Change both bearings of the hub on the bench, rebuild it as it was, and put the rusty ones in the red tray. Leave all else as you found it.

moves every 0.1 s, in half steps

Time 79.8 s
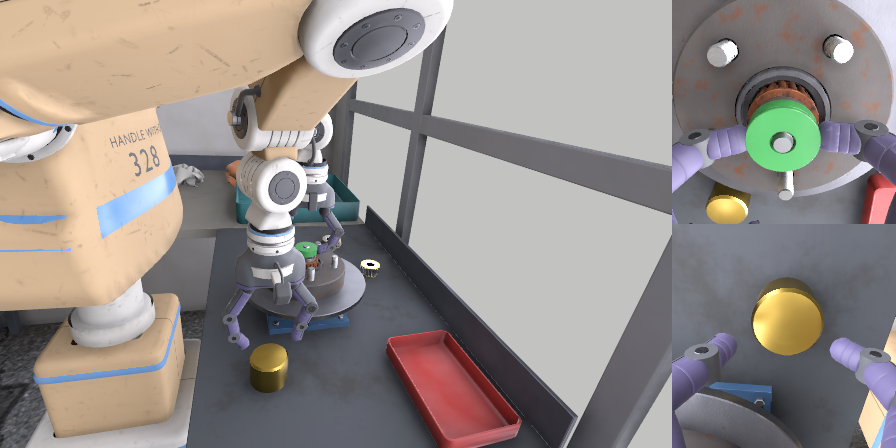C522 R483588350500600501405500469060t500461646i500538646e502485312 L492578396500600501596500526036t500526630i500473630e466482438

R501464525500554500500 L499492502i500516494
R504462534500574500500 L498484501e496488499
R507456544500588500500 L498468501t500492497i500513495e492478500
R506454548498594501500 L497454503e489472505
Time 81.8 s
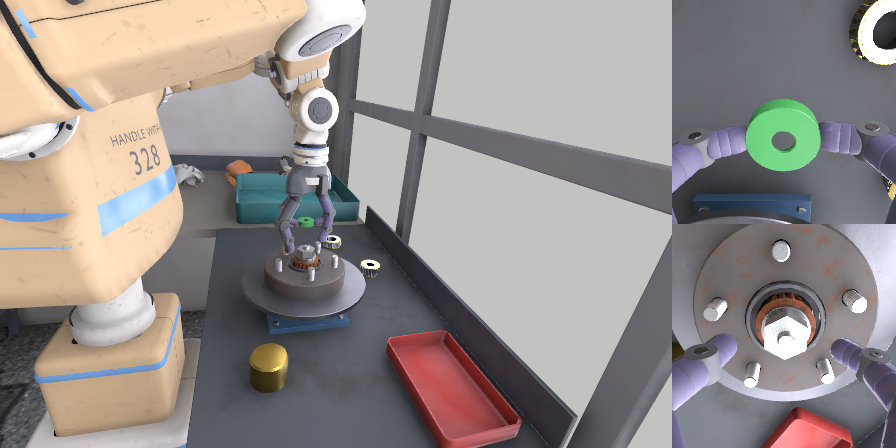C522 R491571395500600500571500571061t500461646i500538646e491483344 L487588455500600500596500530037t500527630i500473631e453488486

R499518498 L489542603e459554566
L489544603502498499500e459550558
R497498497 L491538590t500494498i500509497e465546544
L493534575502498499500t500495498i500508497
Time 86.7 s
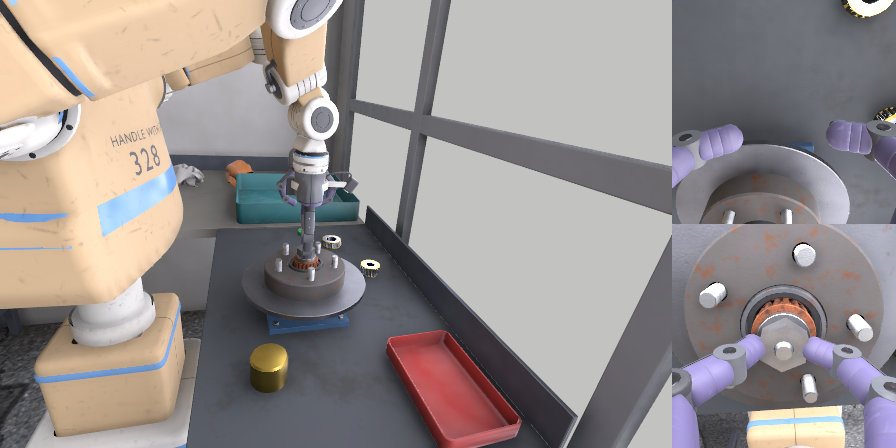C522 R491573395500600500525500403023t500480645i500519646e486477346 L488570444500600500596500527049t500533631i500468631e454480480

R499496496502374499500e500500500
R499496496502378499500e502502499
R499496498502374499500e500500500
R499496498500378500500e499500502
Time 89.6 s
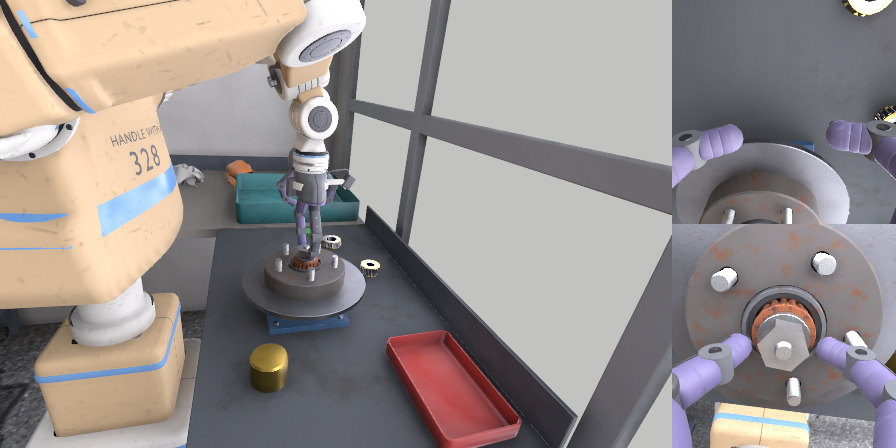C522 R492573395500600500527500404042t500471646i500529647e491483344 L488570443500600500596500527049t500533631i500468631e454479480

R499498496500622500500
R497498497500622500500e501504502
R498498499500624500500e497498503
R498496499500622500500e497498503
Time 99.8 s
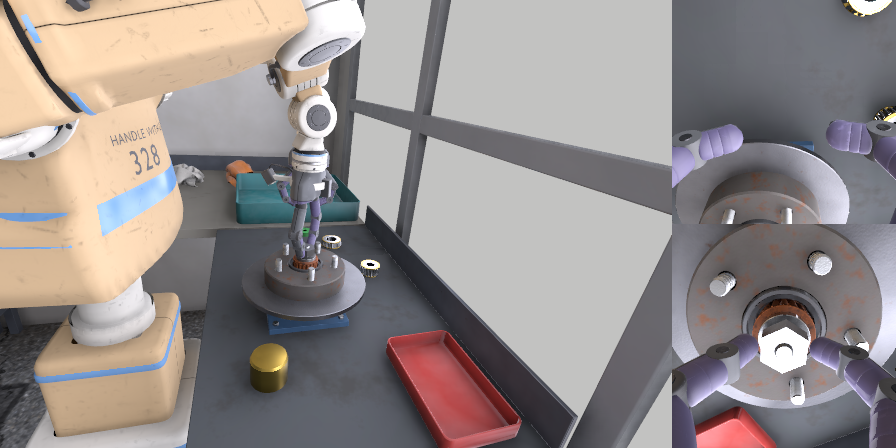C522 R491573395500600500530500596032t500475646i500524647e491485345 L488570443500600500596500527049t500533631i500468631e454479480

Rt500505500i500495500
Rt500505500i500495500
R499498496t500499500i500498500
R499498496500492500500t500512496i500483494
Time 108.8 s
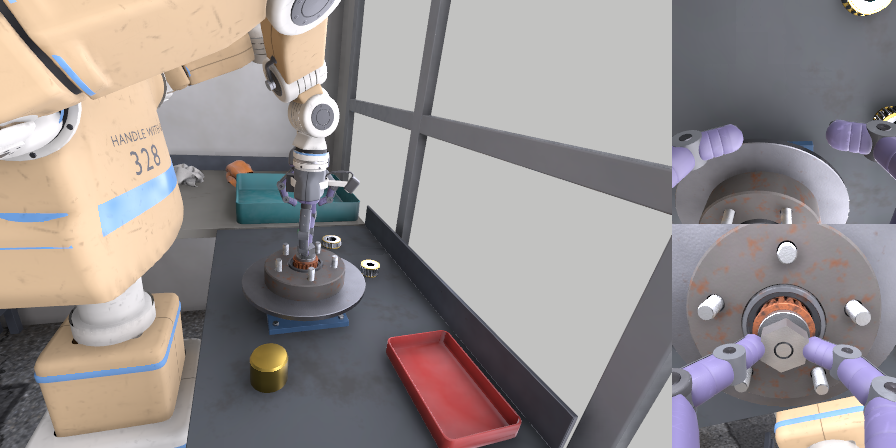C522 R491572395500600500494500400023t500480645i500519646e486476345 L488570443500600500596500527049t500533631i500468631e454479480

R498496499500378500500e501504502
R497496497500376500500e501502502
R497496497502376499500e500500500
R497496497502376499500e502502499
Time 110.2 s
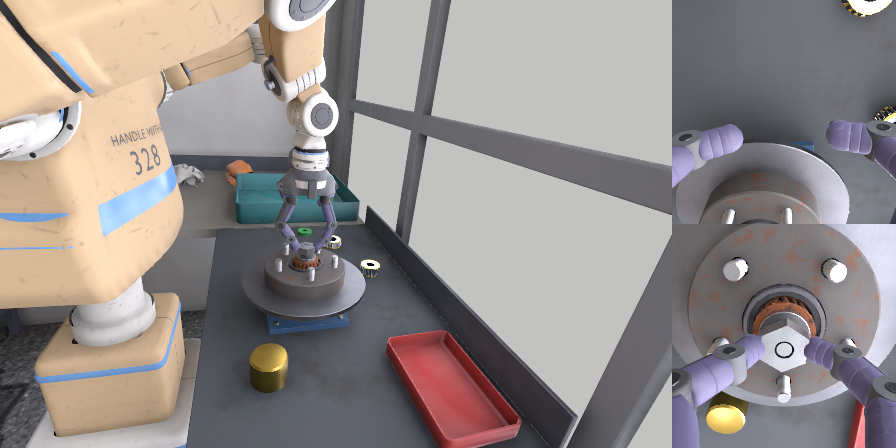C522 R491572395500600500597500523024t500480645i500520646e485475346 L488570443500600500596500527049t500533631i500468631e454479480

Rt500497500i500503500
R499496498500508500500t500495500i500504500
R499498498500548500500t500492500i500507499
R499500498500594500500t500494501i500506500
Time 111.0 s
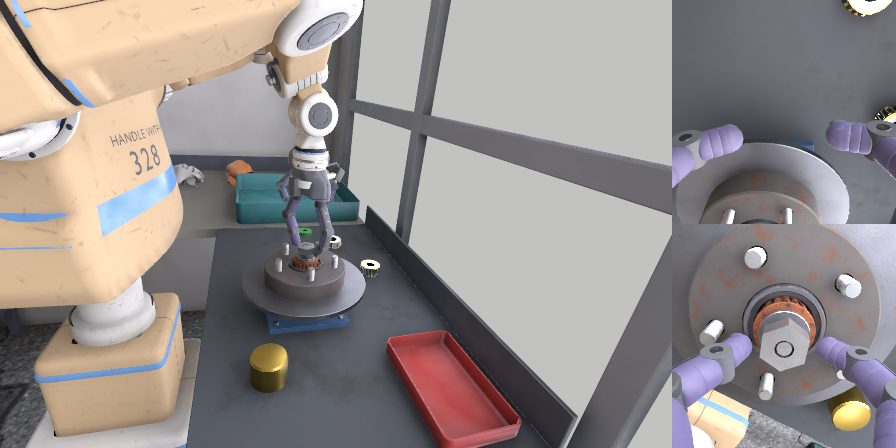C522 R491572395500600500573500432042t500471646i500529647e489481344 L488570443500600500596500527049t500533631i500468631e454479480

R499498498500622500500
R499498496500622500500e504512501
R497498497500624500500e500500500
R497496497500624500500
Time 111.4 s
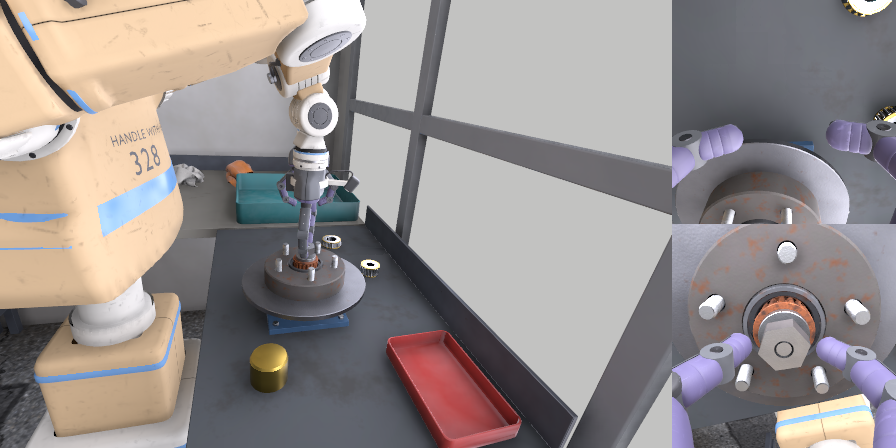C522 R491572395500600500494500400042t500471646i500529647e491483344 L488570443500600500596500527049t500533631i500468631e454479480

R497498497500622500500e499500502
R499498496500624500500
R499496498500620500500e499500502
R499498498500622500500e497498503
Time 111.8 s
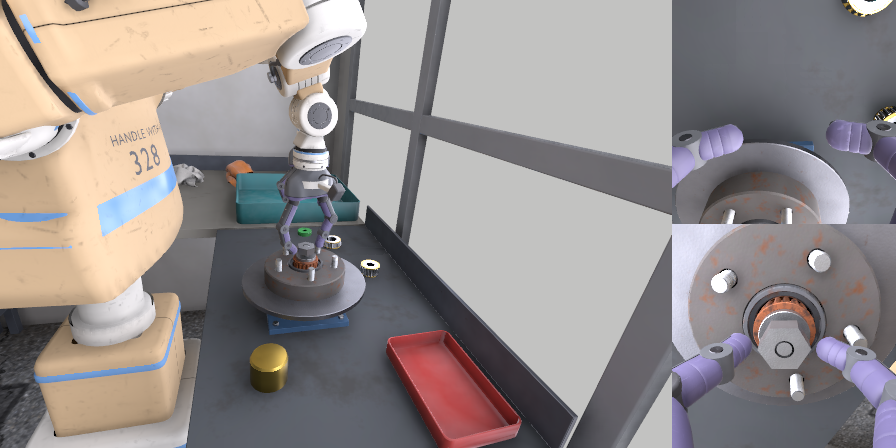C522 R492572395500600500414500449042t500471646i500529647e491484344 L488570443500600500596500527049t500533631i500468631e454479480

R497498497500622500500e499500502
R497498497500622500500e501504502
R499498496500620500500e501504502
R499498496500622500500e500502500
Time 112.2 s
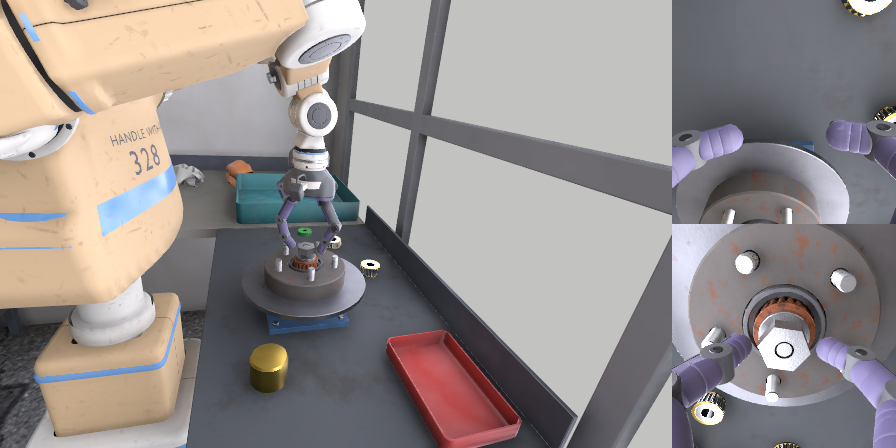C522 R491572395500600500406500533042t500471646i500529647e491484344 L488570443500600500596500527049t500533631i500468631e454479480

R498496499500622500500e498498501
R498496499500622500500e500500500
R498498499500624500500e500502500
R499498496502624499500e502502499
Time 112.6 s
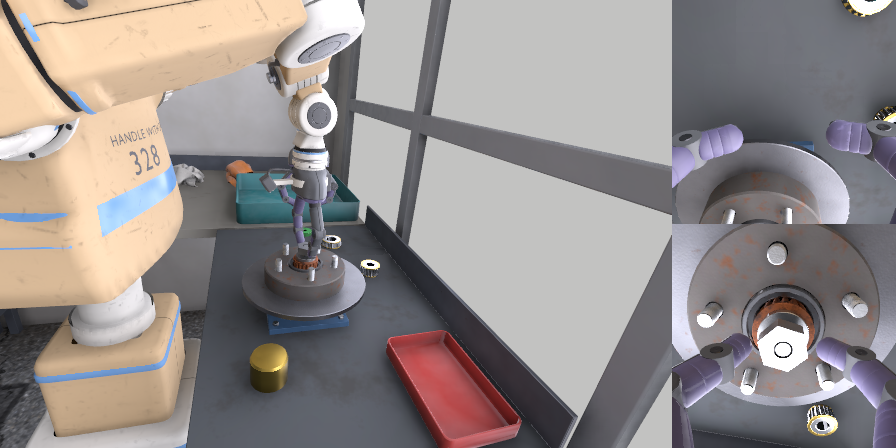C522 R491572396500600500464500593042t500471646i500529647e491484344 L488570443500600500596500527049t500533631i500468631e454479480

R499498496502622499500e502502499
R499498496501616502500e500498500
R497498497501574502500
R498496499500530500500
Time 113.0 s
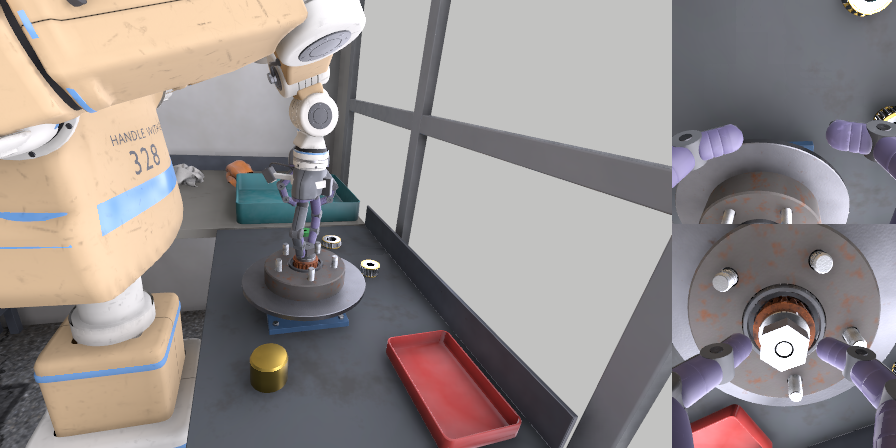C522 R491572395500600500529500596042t500471646i500529647e491483344 L488570443500600500596500527049t500533631i500468631e454479480

hold
hold
Rt500505500i500495500 Lt500500499
R497498497
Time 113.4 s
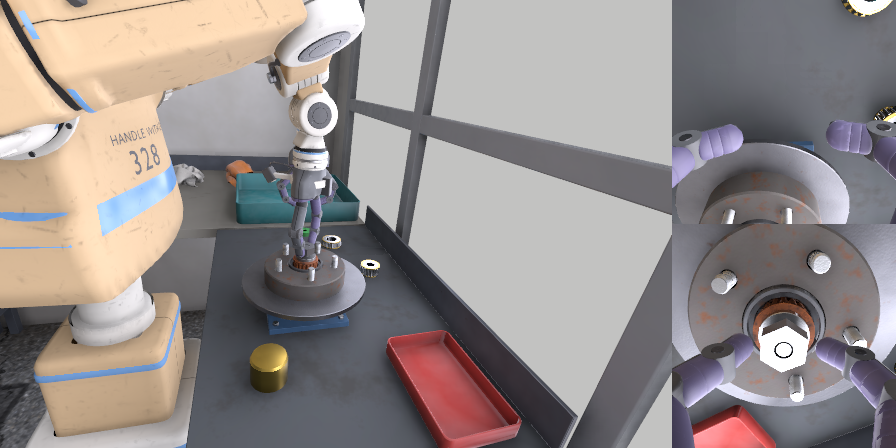C522 R491572395500600500529500596038t500473646i500527647e491483344 L488570443500600500596500527048t500533630i500468631e454479480

Rt500505500i500495500
R499498496t500505500i500495500
Rt500505500i500495500
Rt500505500i500495500
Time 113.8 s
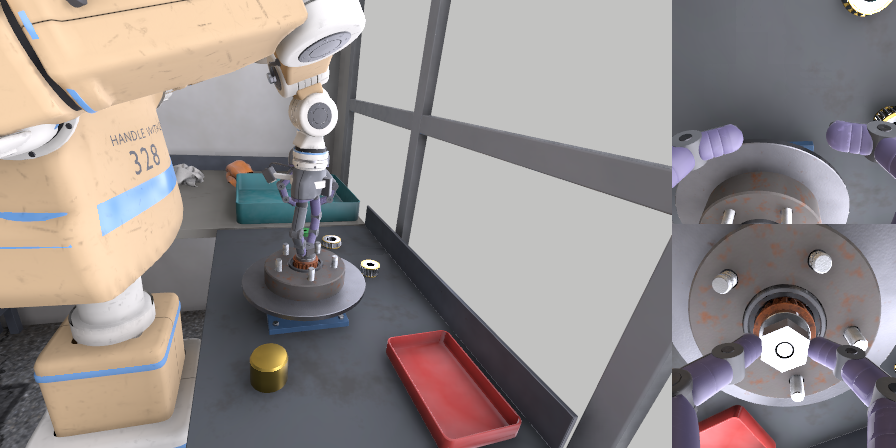C522 R491572395500600500529500596028t500478646i500523647e491483344 L488570443500600500596500527048t500533630i500468631e454479480

Rt500501500i500498500
R499498498500492500500t500513495i500482493
R499498498500452500500t500524489i500466483
R499496498502410499500t500532483i500457474
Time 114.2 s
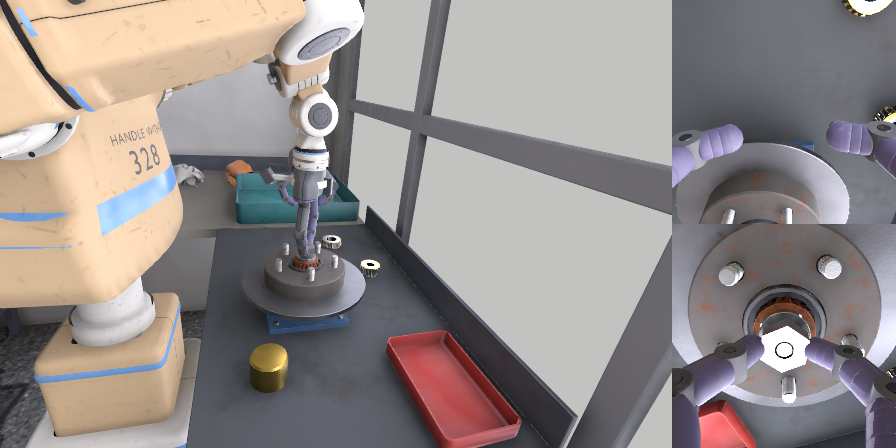C522 R491572395500600500508500600024t500480646i500520646e490483344 L488570443500600500596500527048t500533630i500468631e454479480

R498496499502386499500e486474502
R498496499500378500500i500457475
R498496499500380500500
R498496499500380500500
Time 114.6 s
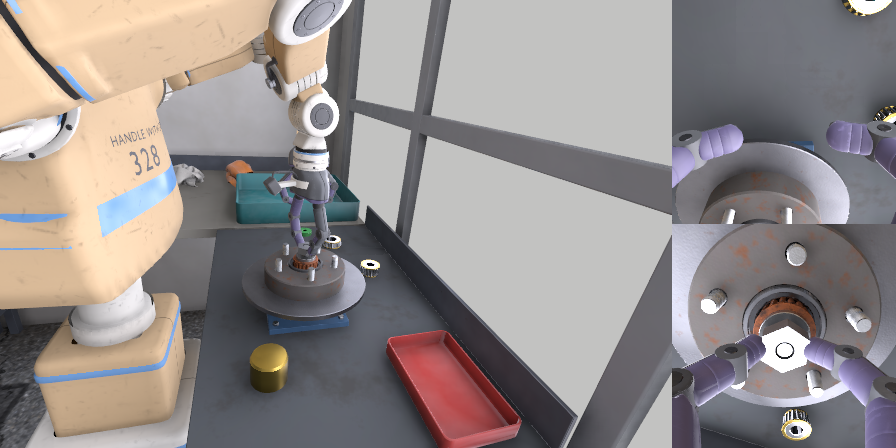C522 R491572395500600500430500571023t500480645i500520646e488478345 L488570443500600500596500527048t500533630i500468631e454479480

R498496499502380499500
R498496499502380499500e492490502
R498496499500378500500e498498501
R498496499499378498500e501504502
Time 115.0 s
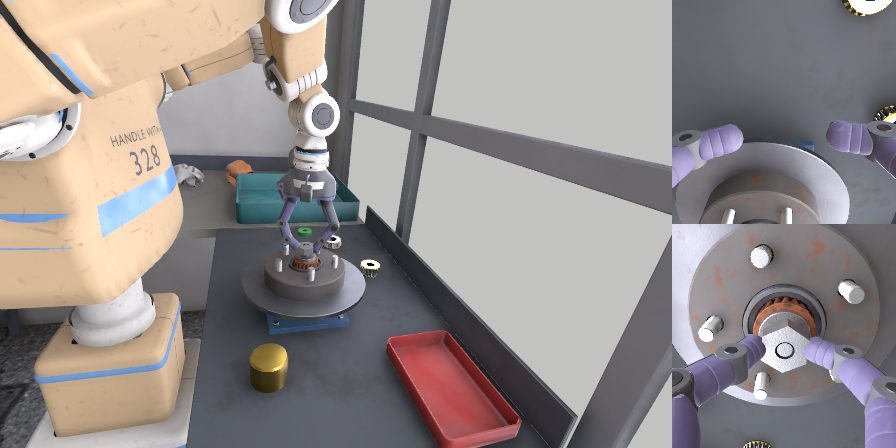C522 R492572395500600500400500494023t500481645i500520646e486475345 L488570443500600500596500527048t500533630i500468631e454479480

R497496497499380498500e504506499
R497496497500380500500
R497496497500380500500e500500500
R497496497500378500500e502502499
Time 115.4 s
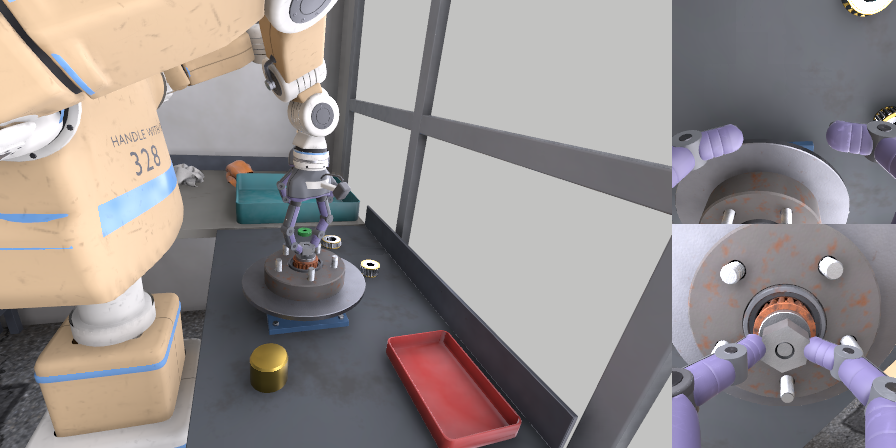C522 R492572395500600500431500428023t500480645i500520646e486475346 L488570443500600500596500527048t500533630i500468631e454479480

R497496497500376500500e502502499
R497496497500380500500e500500500
R497496497502378499500e502502499
R497496497502378499500e502502499
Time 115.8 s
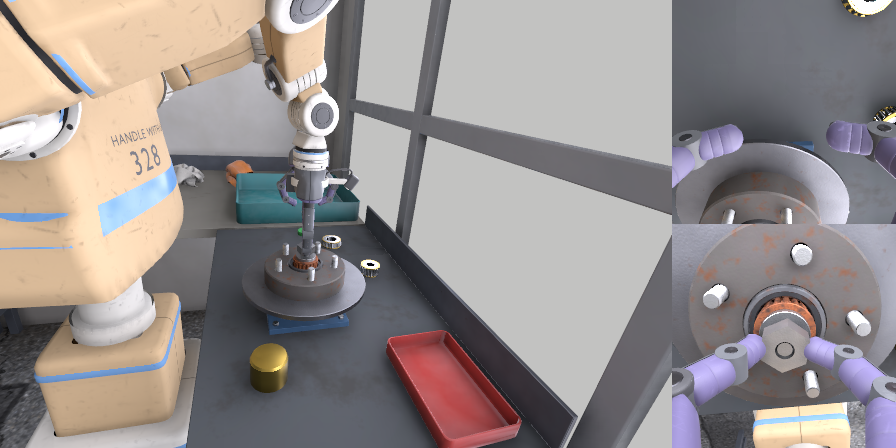C522 R491572396500600500521500402023t500481645i500520646e486475345 L488570443500600500596500527048t500533630i500468631e454479480

R497496497500378500500e502504499
R499492496500388500500e502504499
R499478496500428500500e499494496
R500462494 L498496494
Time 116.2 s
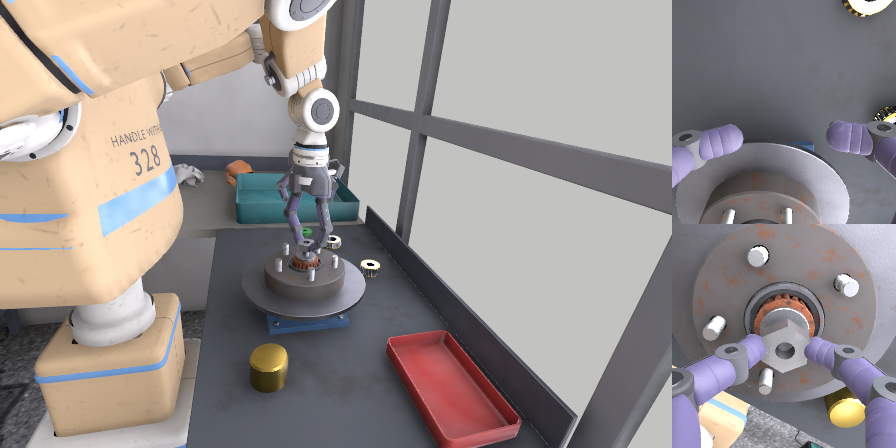C522 R491569395500600500575500434023t500481645i500520646e486475345 L488570443500600500596500527048t500533630i500468631e454480480

R506462484500504500500 L501496481
R516470468500518500500 L502496464
R526488453500526500500 L503494441
R532504445500532500500 L506492421
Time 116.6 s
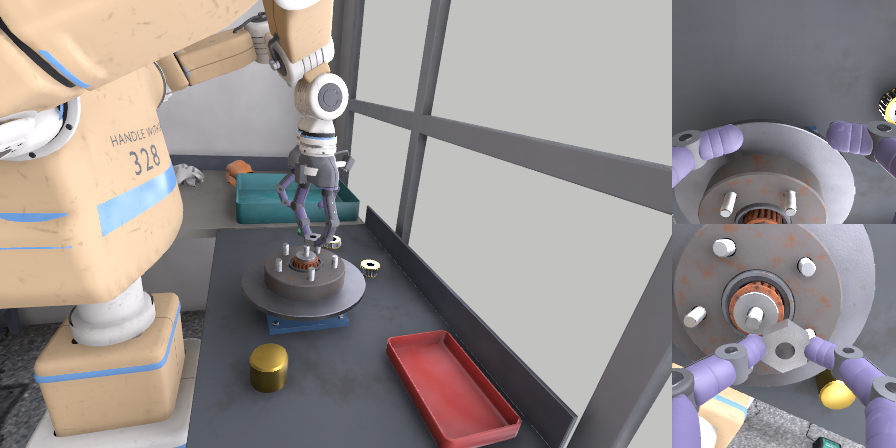C522 R495565389500600500566500425023t500481645i500520646e487471339 L488569434500600500596500527048t500533630i500468631e457479475

R533514440500536500500 L506490407
R533516440500536500500 L506490400
R528516446500534500500 L506488398
R525520451500532500500 L507488396
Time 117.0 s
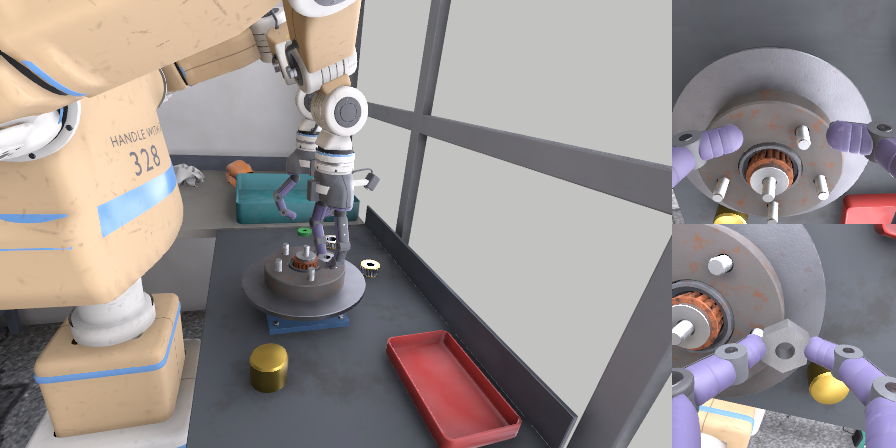C522 R502569377500600501545501411023t500481645i500520646e493474329 L490568414500600500596500527048t500533630i500468631e463479460

R529530448499536498500 L506490400
R530540445498540499500 L505494411
R526540453500536500500 L505508430
R520536463500530500500 L502524451
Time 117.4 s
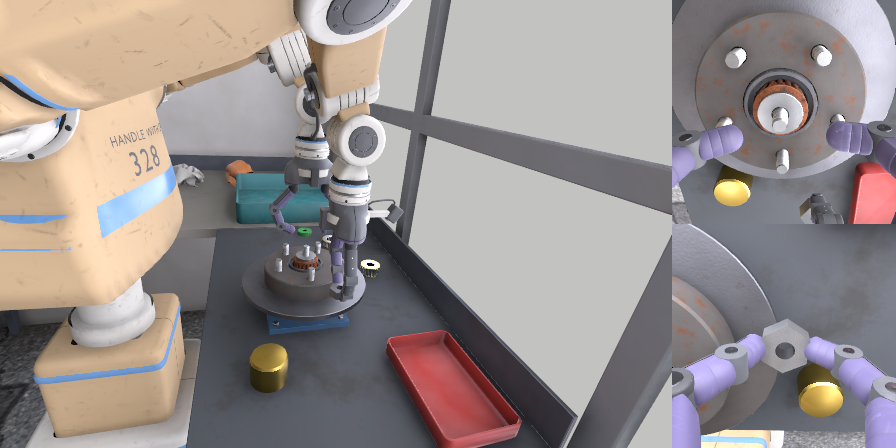C522 R508577367500600500521500402023t500481645i500520646e498479321 L492569397500600501596500527048t500533630i500468631e465481442

R519542465500532500500 L499538475
R520552463499540498500 L498546492
R518552468500536500500 L496544501e507522496
R512544478500528500500 L499534502e506518498
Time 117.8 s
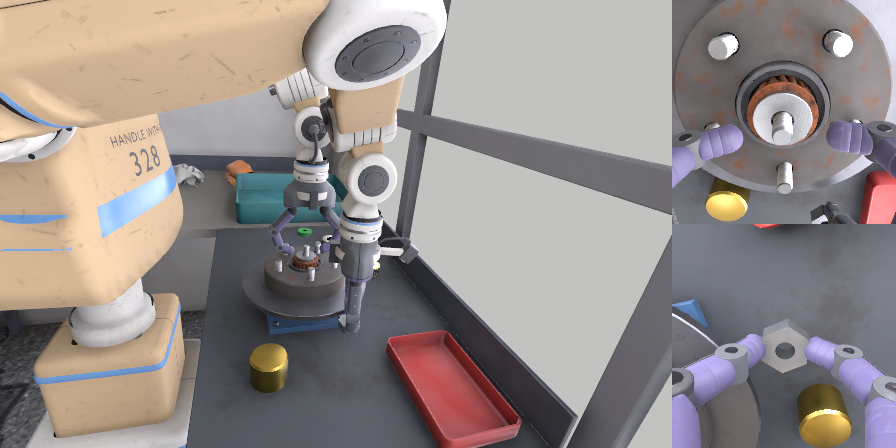C522 R513588360499600500497500400023t500481645i500520646e502487315 L492578395500600500596500527049t500533630i500468631e467486439

R508544483499526498500 L497518503
R504548486499526498500
R504546491500520500500
R501542496500512500500
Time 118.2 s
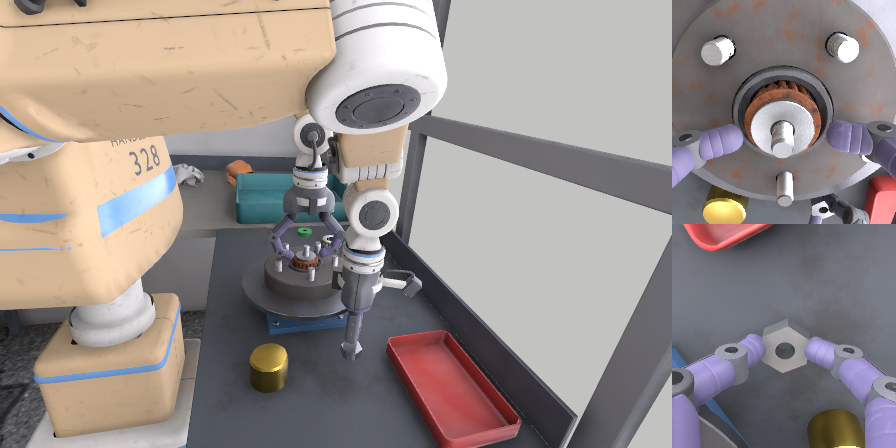C522 R514598358500600500481500402023t500481645i500520646e504495314 L492579395500600500596500527049t500533630i500468631e468488439

R498538501
R498532501
R498518501
hold
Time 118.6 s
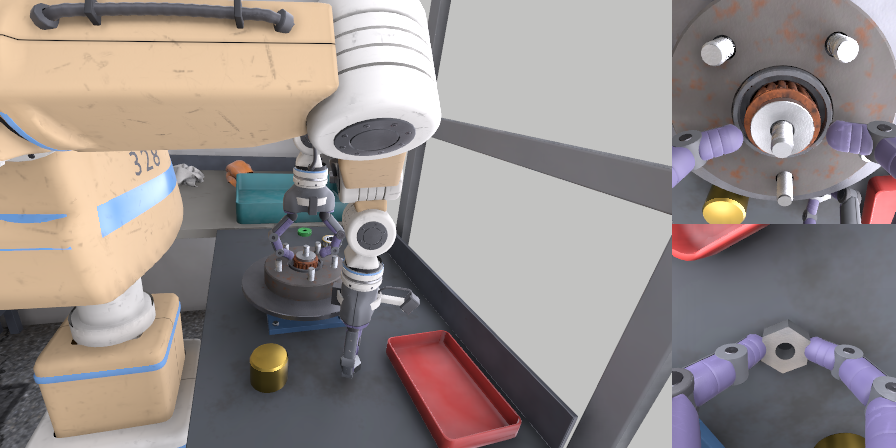C522 R514604357500600500480500402023t500481645i500520646e505500315 L492579395500600500596500527049t500533630i500468631e468488439

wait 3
L499498502
L497498505
hold
hold
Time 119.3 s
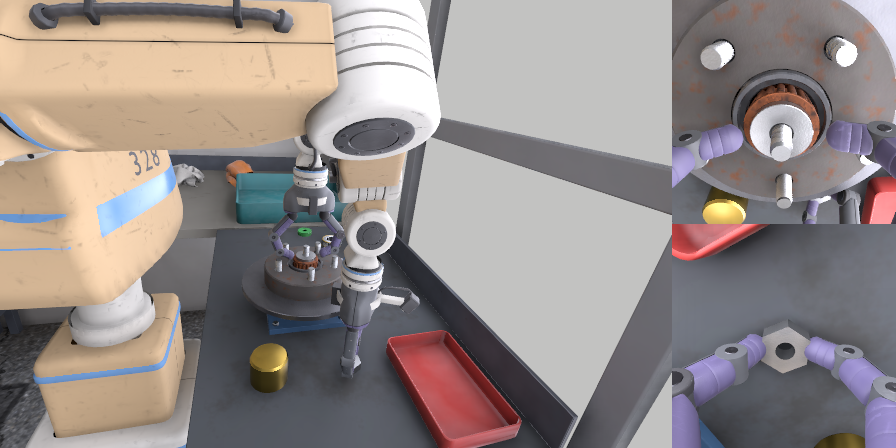C522 R514604357500600500480500402023t500481645i500520646e505500316 L492580396500600500596500527049t500533630i500468631e468488439

hold
Rt500518493i500474489
Rt500502500i500497500
Rt500498500i500502500
R496496501t500496500i500503500
R496486501t500492500i500507500
R496470501t500491500i500507500
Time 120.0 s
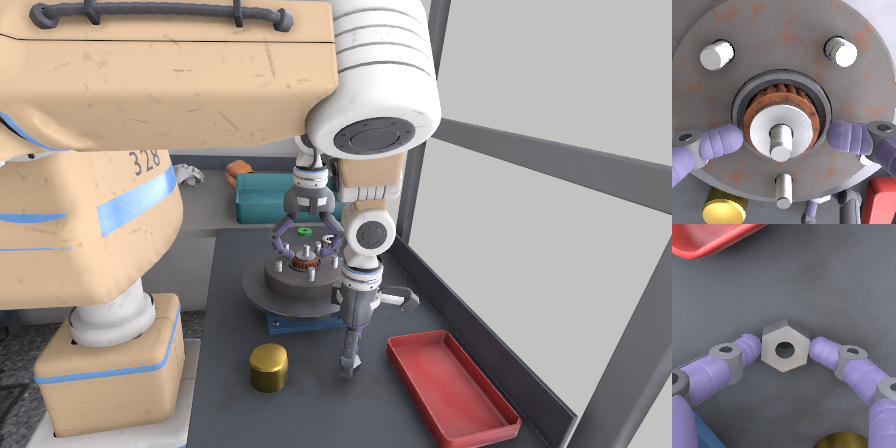C522 R514603357500600500480500402032t500476646i500524646e505499315 L492580396500600500596500527049t500533630i500468631e468488439

R496450501t500494500i500505500
R498436501t500498500
R498430501
R498430501
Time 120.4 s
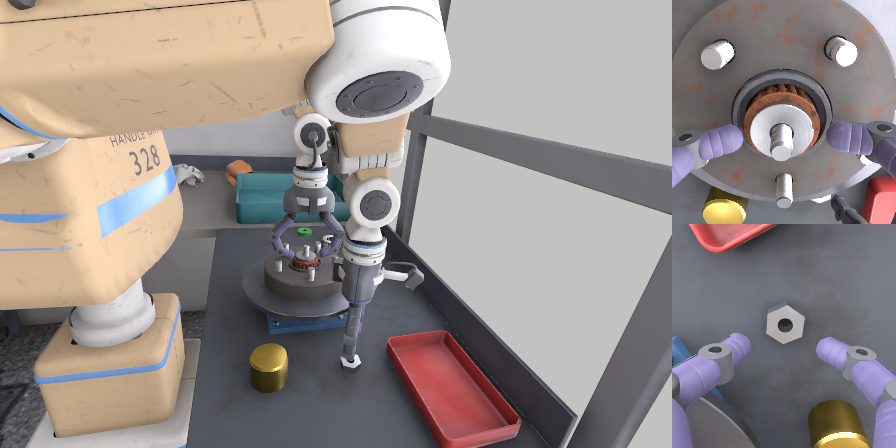C522 R514592358500600500480500402042t500470646i500529646e504492313 L492579396500600500596500527049t500533630i500468631e468488439

R498446501e491462496
R498462501
R496480501
hold
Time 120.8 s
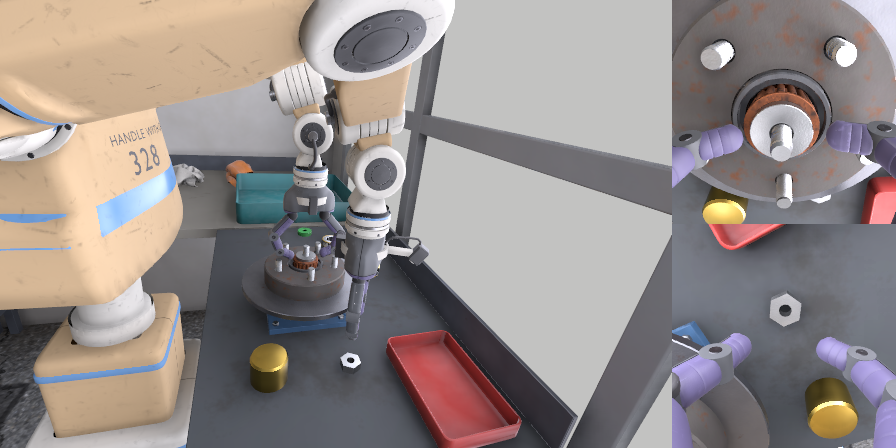C522 R514584358500600500480500402042t500470646i500529646e502486312 L492579396500600500596500527049t500533630i500468631e468488439

hold
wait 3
R497498503
R497498505
hold
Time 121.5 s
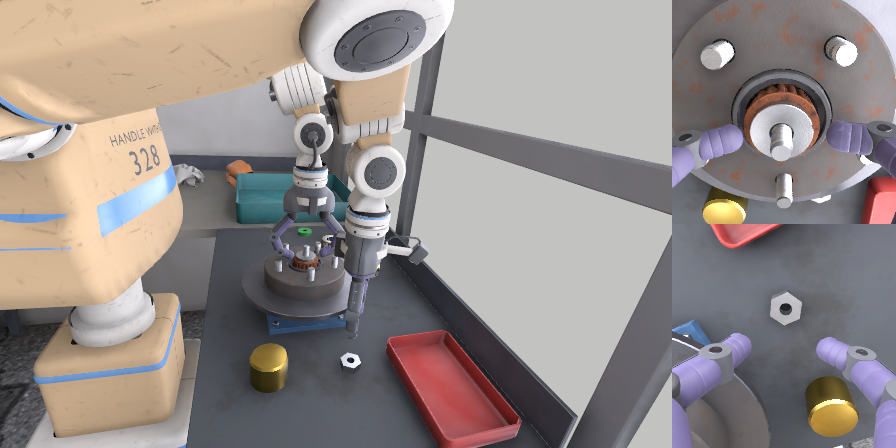C522 R514584358500600500480500402042t500470646i500529646e502486312 L492579396500600500596500527049t500533630i500468631e468488439

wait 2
Rt500498501i500502501
Rt500487503i500513503
Rt500473504i500529503
Rt500462500i500538500
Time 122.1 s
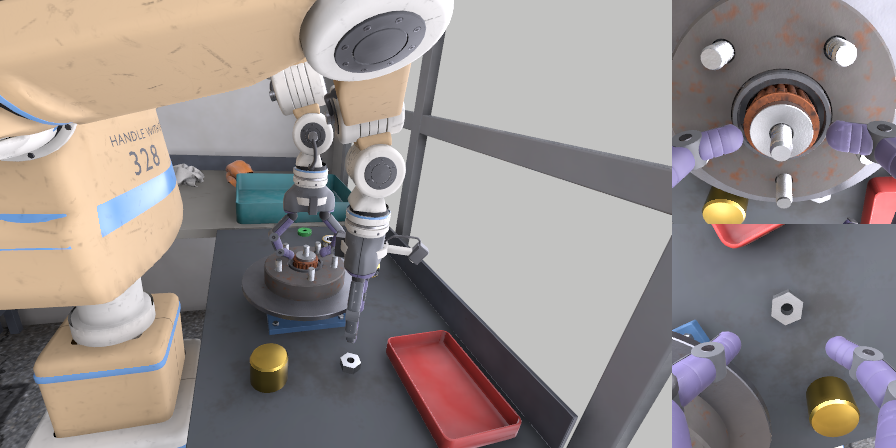C522 R514584358500600500480500402066t500458649i500541649e502486312 L492579396500600500596500527049t500533630i500468631e468488439

Rt500470498i500533497
hold
Rt500492498
hold
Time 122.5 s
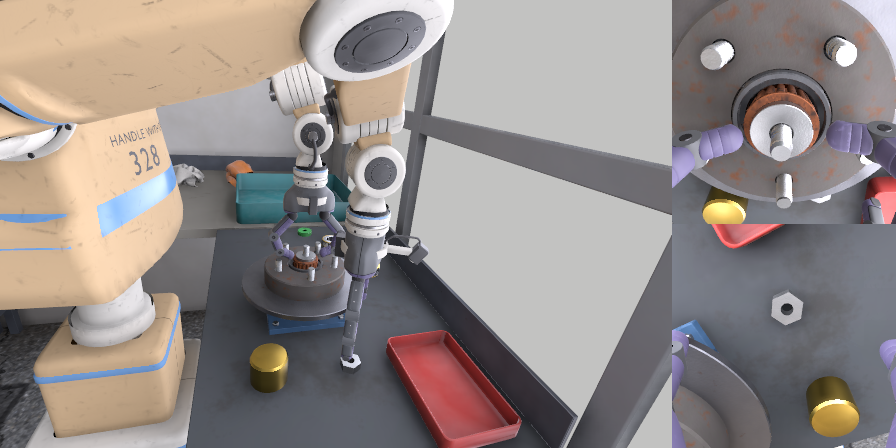C522 R514584358500600500480500402126t500428647i500573647e502486312 L492579396500600500596500527049t500533630i500468631e468488439

hold
hold
Rt500512500i500488500 L498498501t500496500i500505499
L498498499
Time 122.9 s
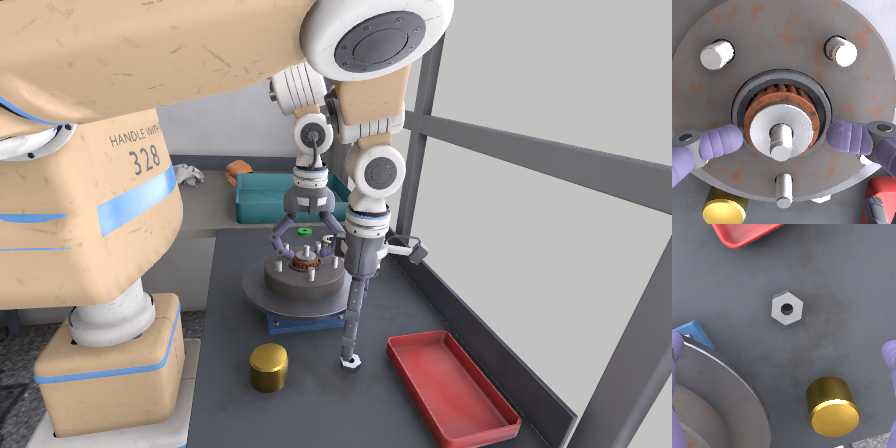C522 R514584358500600500480500402126t500428647i500571647e502486312 L492579396500600500596500527047t500532630i500468631e468488439

Rt500510499i500489499 Lt500496500
Rt500507499i500490499 L497498503t500493500i500505500
Rt500506500i500489500 Li500505500
Rt500506500i500487500 L497500503
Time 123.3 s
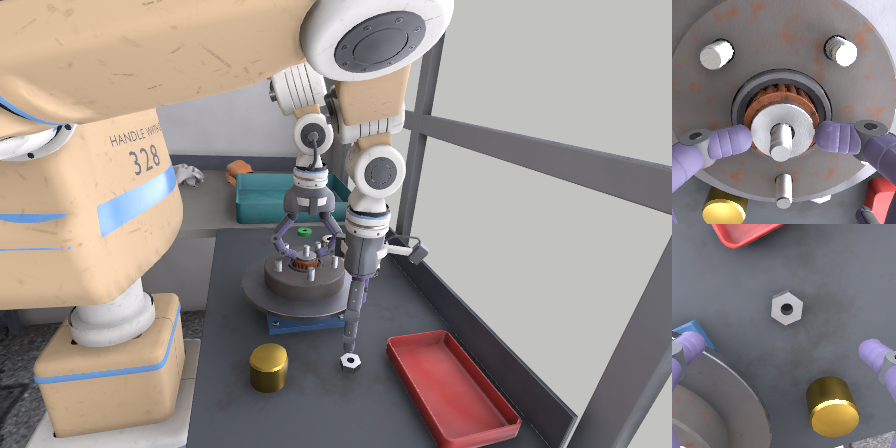C522 R514584358500600500480500402101t500440646i500557646e502486312 L492580396500600500596500527036t500526630i500474630e468488439

Rt500506500i500487499 Lt500502500i500501500
Rt500507500i500488495 L496502501t500500499i500505498
Rt500507500i500487489 Lt500499499
Rt500508500i500489487 Lt500497499
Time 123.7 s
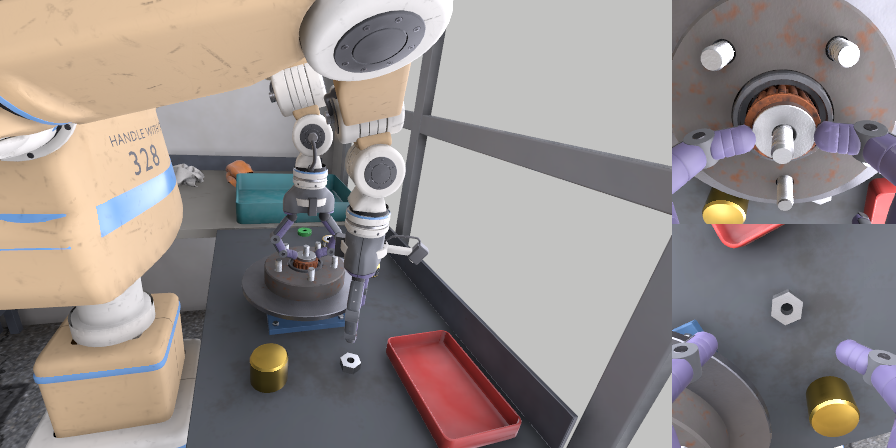C522 R514584358500600500480500402073t500449646i500539642e502486312 L492580396500600500596500527033t500526629i500476630e468488439

Rt500508497i500496493 Li500504499
Rt500509494i500498495
Rt500508490 L498492501
Rt500508490 L498484501
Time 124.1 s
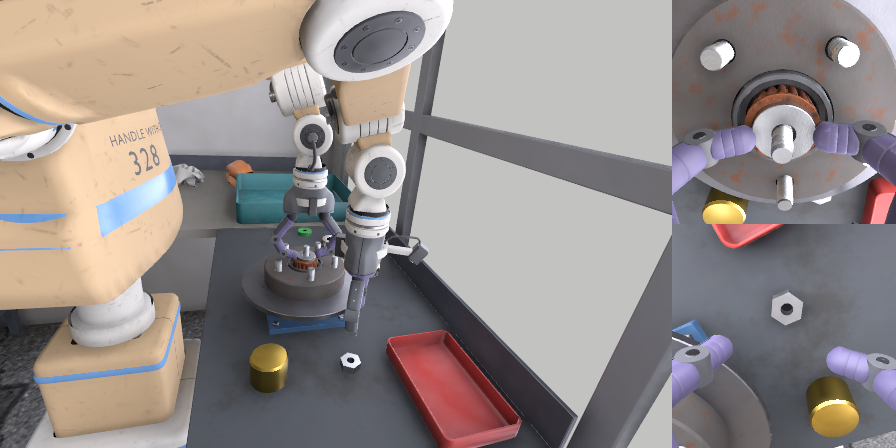C522 R514584358500600500480500402056t500460641i500533633e502486312 L492580396500600500596500527032t500525629i500476630e468488439

Rt500504494 L499478502i500505499
Rt500502496 L499476502t500497499i500506499
Rt500502497 L499476502i500507498
R496496501t500502500i500498499 L498476501t500497499i500508497
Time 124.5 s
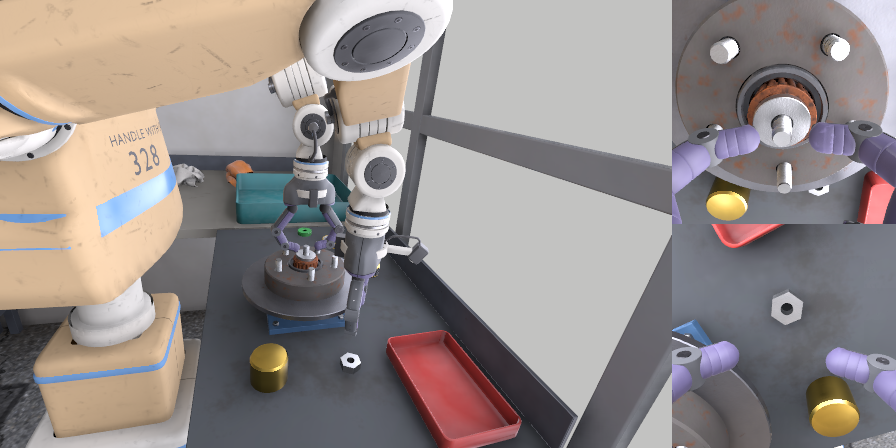C522 R514584358500600500480500402051t500465633i500533632e502486312 L492576396500600500596500527026t500522628i500480629e467485440

R493490506500502500500t500503502i500493498 L496476501t500496500i500507498
R491482511500506500500t500501499i500500499 L496474501t500495499i500506498
R488480516500514500500t500500497i500502500 L496472501t500498502i500502503
R491486511 L498480501t500498502i500501503
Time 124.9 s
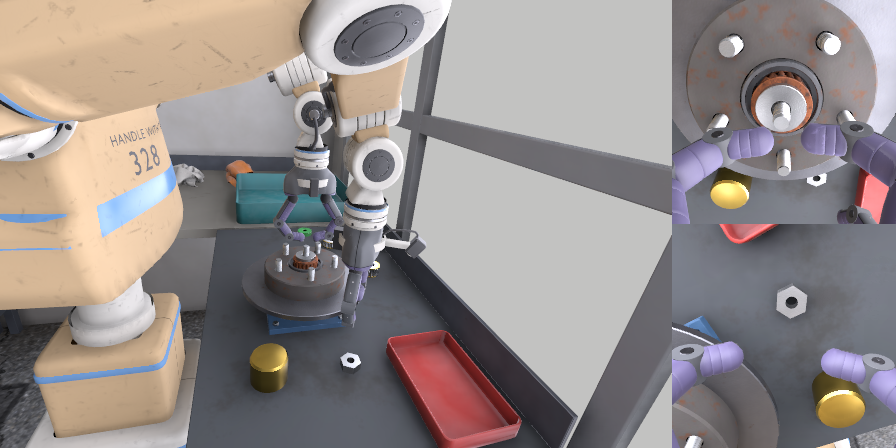C522 R513582359500600500477500403046t500467633i500530631e502485313 L492571396500600500596500527015t500518628i500486627e466482440

Lt500498502i500501503
Lt500496500i500504501
Lt500495500i500504500
Lt500495500i500505500
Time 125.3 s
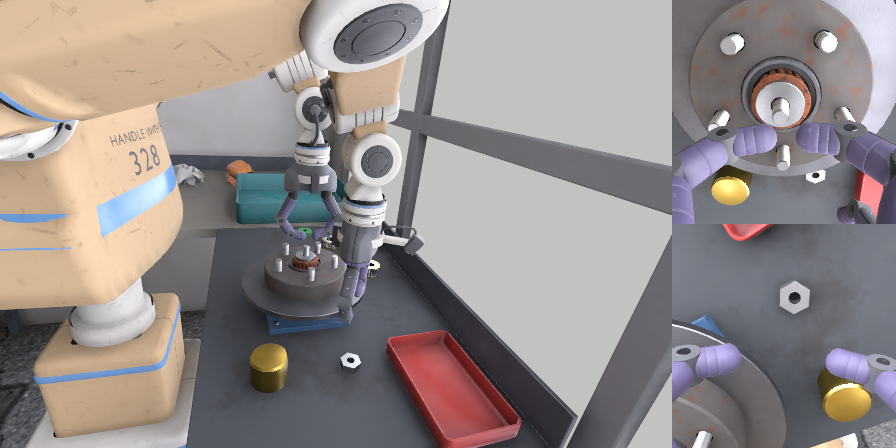C522 R513581360500600500473500404050t500467631i500533631e501484314 L492570396500600500596500527009t500514630i500489630e466482440

Lt500496500i500505500
Lt500496500i500505500
Lt500505500i500493500
L496496501t500517500i500480500
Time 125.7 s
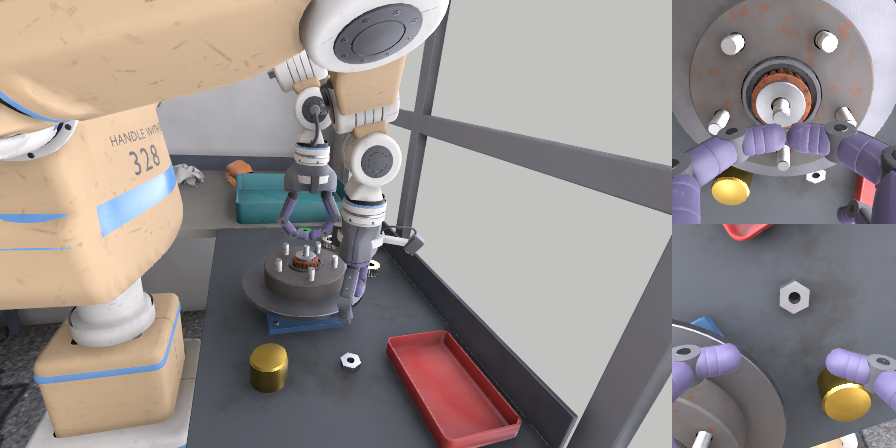C522 R513581360500600500473500404050t500467631i500533631e501484314 L492570396500600500596500527002t500511630i500493630e466482440

Lt500522500i500475500
L498500501
L498508501t500508500i500490500
L496514501
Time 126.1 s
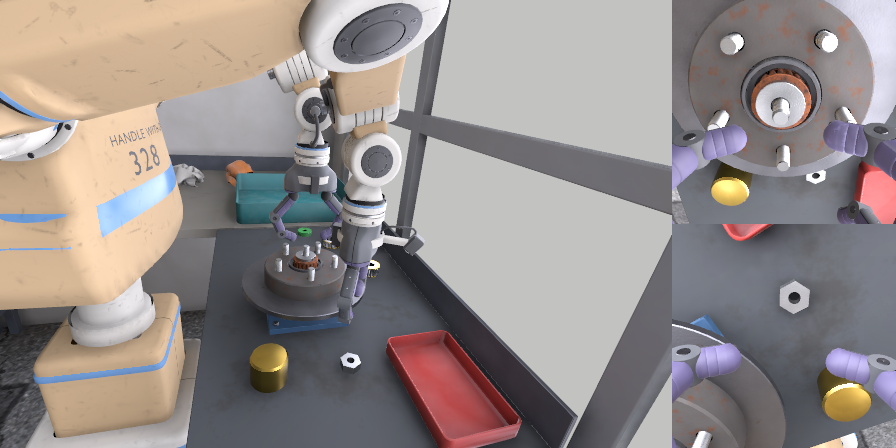C522 R513581360500600500473500404050t500467631i500533631e501484314 L492571396500600500596500527046t500532630i500469631e466482440

L496518501
L496520501
L498520501
L496520501
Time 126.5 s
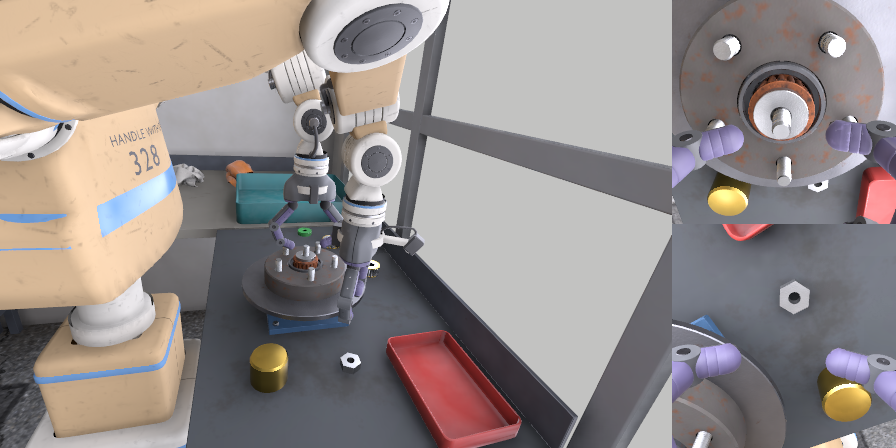C522 R513581360500600500473500404050t500467631i500533631e501484314 L492575395500600500596500527048t500533630i500468631e467485439

L496520501
L496518501
L498512501
L498506501
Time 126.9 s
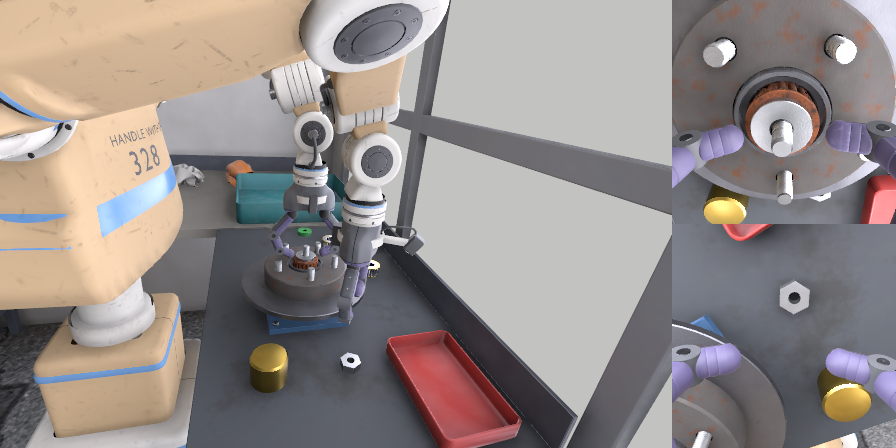C522 R513581360500600500473500404050t500467631i500533631e501484314 L492579395500600500596500527048t500533630i500468631e468488439

hold
hold
hold
Lt500496500i500505500
hold
